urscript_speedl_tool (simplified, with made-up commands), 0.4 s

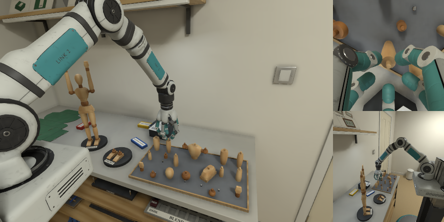R -13 484 782, 0 100 -1, -74 0 68, 38, tips 0 -27 147, 26 -8 147, 16 21 147, -16 22 147, -25 -8 147. Camera 600, -2 41 91, 100 4 0

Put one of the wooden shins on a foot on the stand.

speedl(in_tool([-0.002, 0.000, 0.072, 0.00, -0.01, 0.00]), a=5)
rq_move(194)
set_thumb([0.000, 0.000, 0.000])
set_index([0.000, 0.000, 0.000])
set_middle([0.000, 0.000, 0.000])
set_ring([0.000, 0.000, 0.000])
set_little([0.000, 0.000, 0.000])
